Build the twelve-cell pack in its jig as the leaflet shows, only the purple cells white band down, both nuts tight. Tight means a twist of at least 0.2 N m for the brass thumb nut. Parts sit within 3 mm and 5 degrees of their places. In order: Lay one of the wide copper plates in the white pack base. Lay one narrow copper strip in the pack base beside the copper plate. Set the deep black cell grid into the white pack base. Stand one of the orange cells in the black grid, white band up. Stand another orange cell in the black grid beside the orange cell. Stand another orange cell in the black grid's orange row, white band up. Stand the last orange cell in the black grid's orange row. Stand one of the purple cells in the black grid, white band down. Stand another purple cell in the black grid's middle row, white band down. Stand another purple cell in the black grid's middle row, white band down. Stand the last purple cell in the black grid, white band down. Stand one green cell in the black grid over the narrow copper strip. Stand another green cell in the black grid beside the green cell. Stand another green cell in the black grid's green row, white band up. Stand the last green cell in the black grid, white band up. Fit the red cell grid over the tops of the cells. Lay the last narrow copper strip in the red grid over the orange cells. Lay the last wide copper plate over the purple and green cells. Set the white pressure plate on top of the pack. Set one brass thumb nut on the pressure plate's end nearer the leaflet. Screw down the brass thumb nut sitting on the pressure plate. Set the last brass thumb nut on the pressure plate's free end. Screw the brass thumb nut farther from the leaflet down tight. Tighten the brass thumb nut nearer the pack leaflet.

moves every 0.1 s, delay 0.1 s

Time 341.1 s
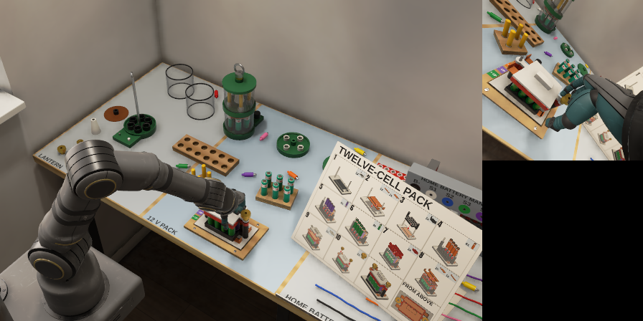C544 R494772484500600500557500582034t512507604i514571606m505537562e433674428

R503500502i498505500
R507500505
R511500504
R514500498i499500499
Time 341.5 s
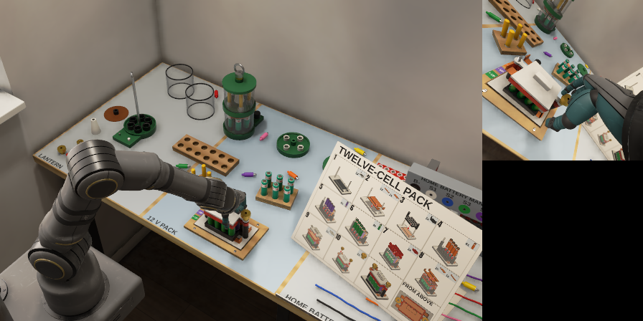C544 R495772485500600500557500582037t512506604i513575606m505537562e434674428

R516500492i499499499
R516500488i499497499
R513500485
R506500483i499494500
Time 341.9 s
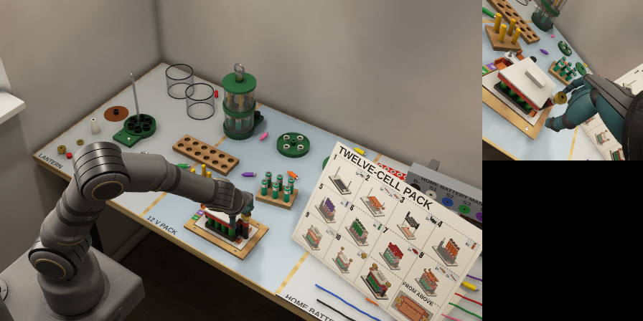C544 R500772483500600500557500582038t512506604i513578604m505537562e436675428

R498500483i500493501
R492500485i500493501
R488500491i501493501
R486500500
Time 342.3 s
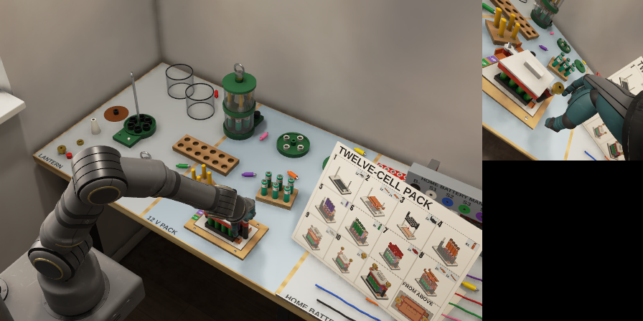C544 R500772478500600500557500582035t512506604i511572605m505537562e436675426

R484500507
R484500513i502499500
R488500515i502501500
R494501519i502504500
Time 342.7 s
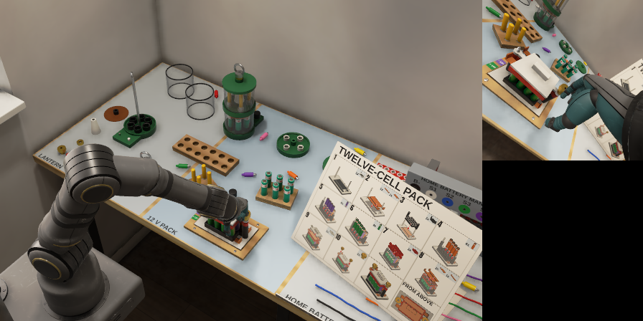C544 R495772479500600500558500582032t512507604i512565605m505537562e433673425

R501501519i501506500
R508500516i500507500
R513500510i500509500
R516500501i499509500
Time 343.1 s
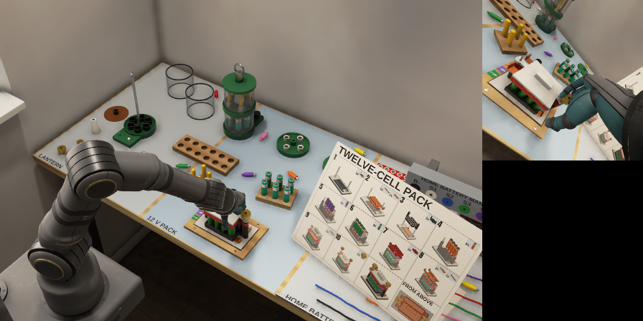C544 R495773485500600500557500582033t512507604i514568605m505537562e434674428

R518500493i499508500
R519500487
R515500484i498502500
R508500482i498497500
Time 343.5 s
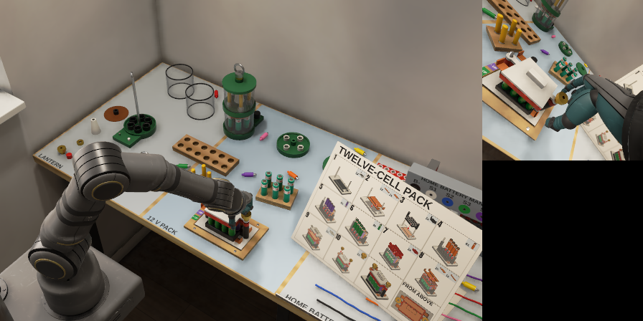C544 R500773483500600500557500582038t512507604i515579605m505537562e436675428

R499500482i498494500
R493500484i499493500
R488500491i499492500
R486500500i500492501
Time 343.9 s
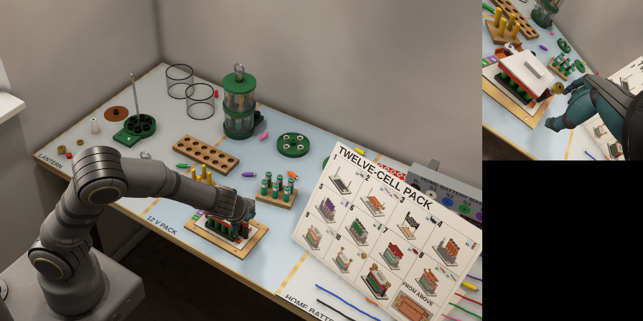C544 R500773478500600500557500582037t512506604i511576605m505537562e436675426

R484500508i501494501
R483500513i502497501
R487500516
R494500518i502503500
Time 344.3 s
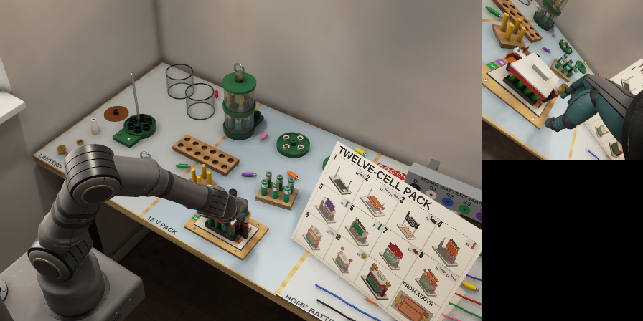C544 R495772479500600500558500582032t512507604i511566606m505536562e433674425

R502501518i502505500
R508500516i501506500
R513500510i500509500
R517500502i499510500
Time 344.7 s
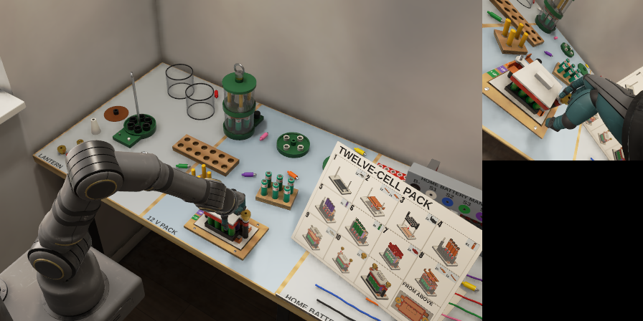C544 R495773484500600500557500582032t512507604i514566606m505537562e434674428

R519500494i499509499
R518500489
R516500492
R513500500i498498500
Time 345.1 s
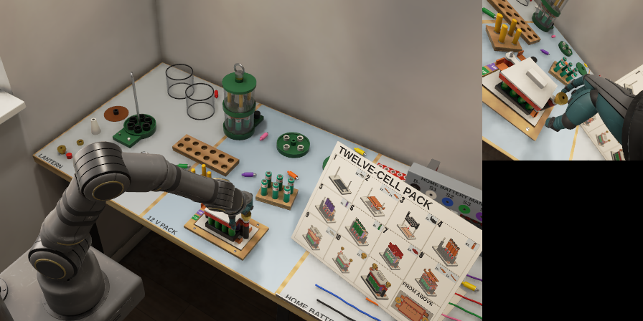C544 R500773483500600500557500582038t512507604i514578605m505537562e437675428

R510500507i498496500
Ri499496500
Ri500496500
Ri500497501
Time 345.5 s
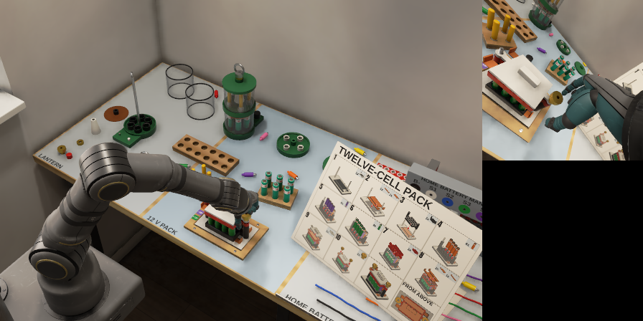C544 R503773484500600500557500582036t512506604i512574605m505537562e439676429

hold
hold
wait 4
R491499505
R483499509
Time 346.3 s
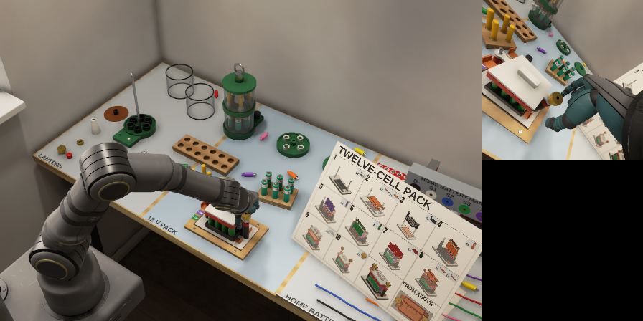C544 R503773485500600500557500582035t512507604i512572606m505537562e439676429

R480499507
R485500500
R496500492
R506500488
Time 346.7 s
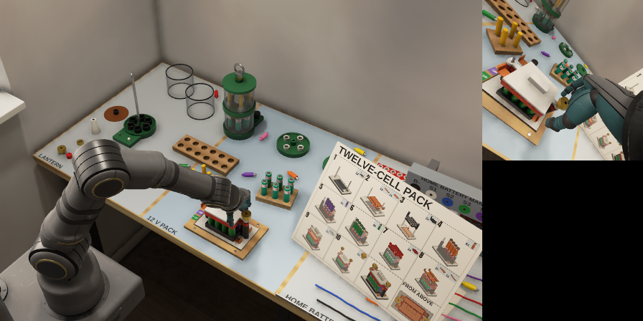C544 R497773486500600500557500582035t512507604i512572606m505537562e436675429

R512500487
R515500485
R511500483i499495500
R503500482i499492500
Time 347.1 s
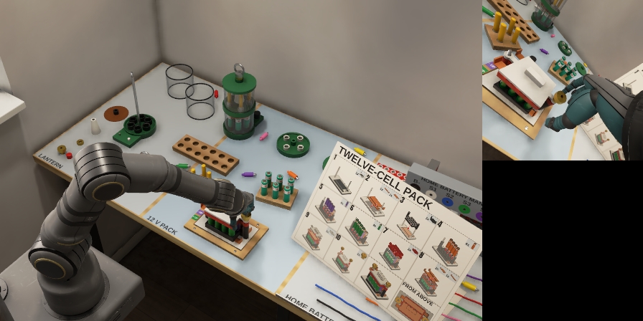C544 R500773483500600500557500582037t512507604i513577605m505537562e437675428

R495500484i500492500
R490500487i500492500
R486500495
R484500503i502494500
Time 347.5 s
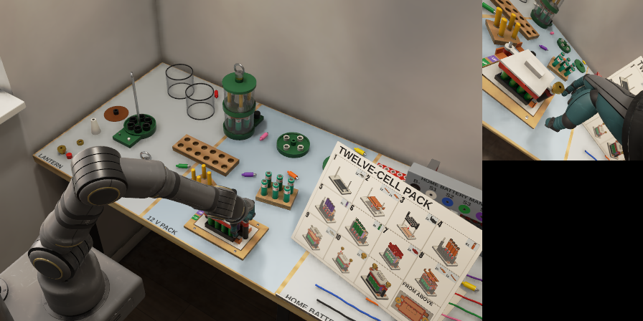C544 R499773477500600500558500582034t512507604i511569605m505537562e435674425

R484500510
R485501514i502500500
R490500517i502502500
R497501518i501505500
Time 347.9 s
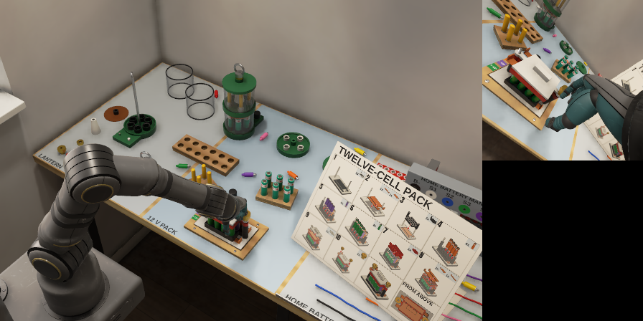C544 R495773480500600500557500582031t512507604i513565605m505537562e433673425

R505500517i501506500
R511500513i500507500
R514500505i499507500
R517500496i499507500
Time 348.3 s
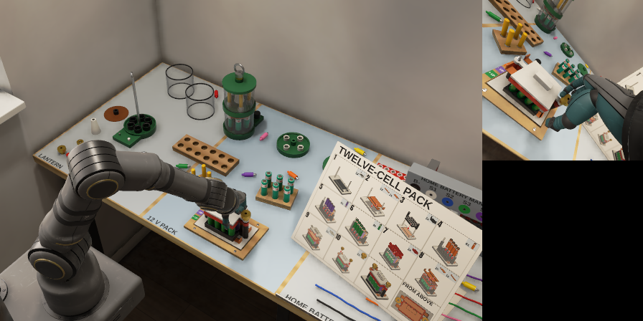C544 R495773485500600500557500582033t512507604i515568605m505537562e434674428

R518500490i498506500
R517500486
R511500483i498499501
R503500482i497495501
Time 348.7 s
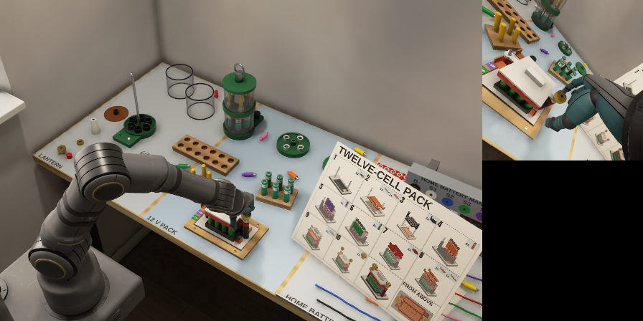C544 R501773482500600500557500582039t512507604i513579605m505537562e437675427

R495500483i498493501
R490500487i499492500
R487500495i501492500
R485500504i502494500
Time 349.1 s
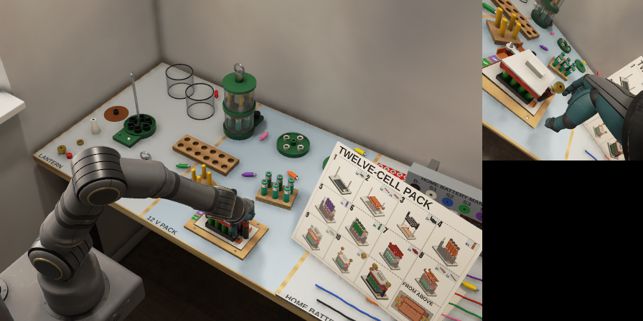C544 R500773477500600500558500582036t512506604i510573605m505537562e436675425

R484500510
R485500514
R490500517i502502501
R497500519i502504501
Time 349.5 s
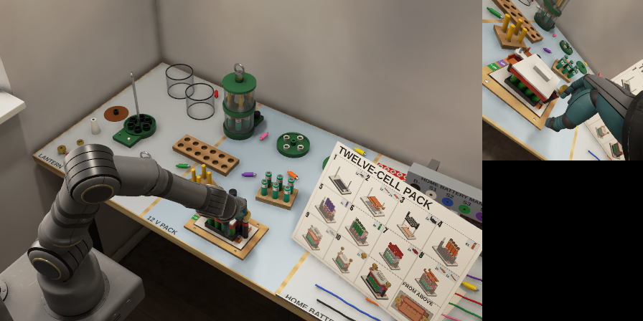C544 R494773480500600500557500582032t512507604i512566605m505537562e433673426

R505501517i502506500
R511500514i501508500
R515500506i500508500
R517500498i499507500
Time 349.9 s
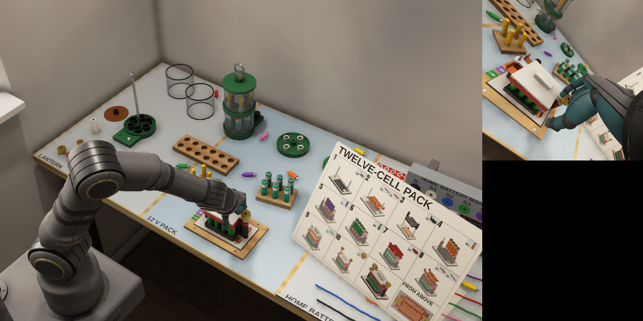C544 R495773485500600500557500582033t512507604i515569606m505537562e434674428

R518500491
R517500489
R515500495
R512500504i498496499
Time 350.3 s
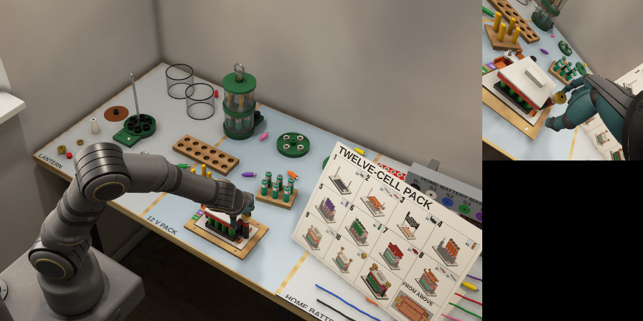C544 R500773483500600500557500582038t512507604i514578605m505537562e437675428

Ri498496499
R504500507i499497500
hold
hold
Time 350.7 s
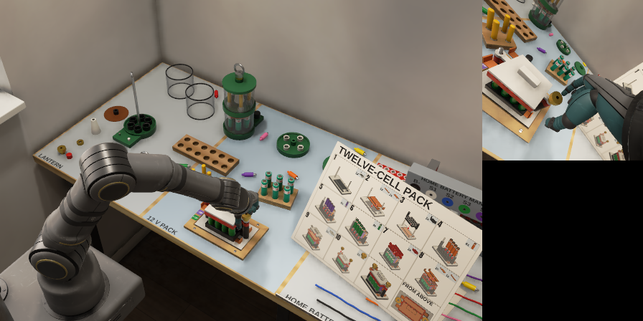C544 R503773484500600500557500582036t512506604i512573605m505537562e439676429

Ri500499500
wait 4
R498485501t500505500i500495500
R493473504
R476473515500499500500i500495500
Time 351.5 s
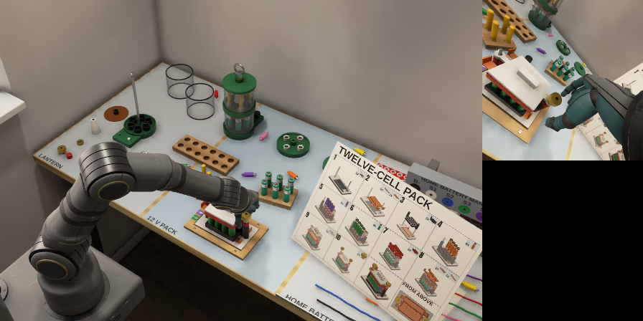C544 R503771485500600500557500582032t512508604i512569605m505537562e439676429

R459483526500498500500t500504500i500496500
R445494535500496500500t501503500i501496500m500500499
R439499539500495501500t500501500i500498500m499500500
R437501539500494501500t500502500i500498500m499500500
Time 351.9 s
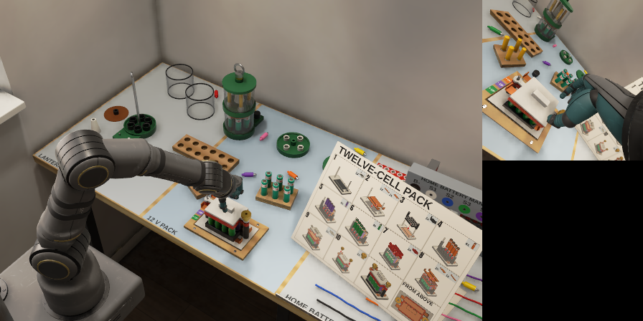C544 R490766493500600500555500583025t513513604i513564605m505537562e429672432

R437502539500493501500t500501500i500501500m500500501
R437502539500493500500
R437502540500493500500i500501500
R437501540500493500500
